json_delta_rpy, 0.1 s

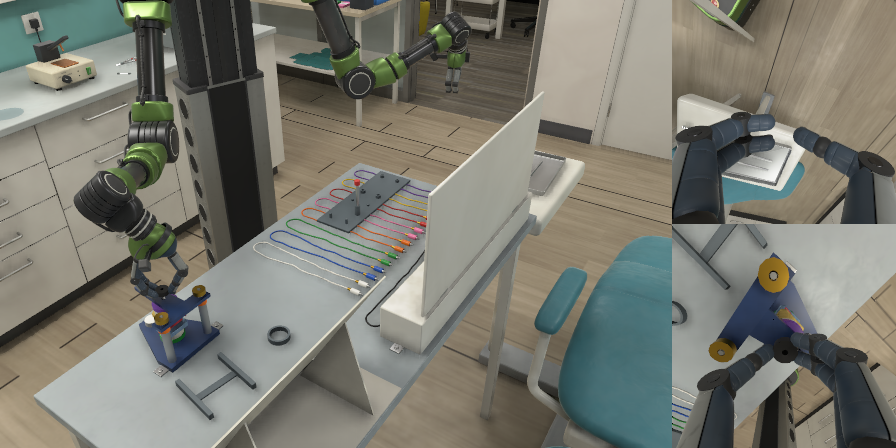R 545 -442 144, -1 -3 -100, -42 -91 3, 18, tips 0 -18 145, 12 16 146, -12 17 145. L 162 709 181, 0 0 -100, -60 80 -1, 17, tips 0 18 130, 12 -17 131, -12 -16 130. Base. Camera 1532 -634 909, -71 44 -55, 55 84 -3

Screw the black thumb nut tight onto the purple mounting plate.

{"right": {"position": {"x": -0.3, "y": 0.0, "z": 1.5}, "grip": 0.02}}
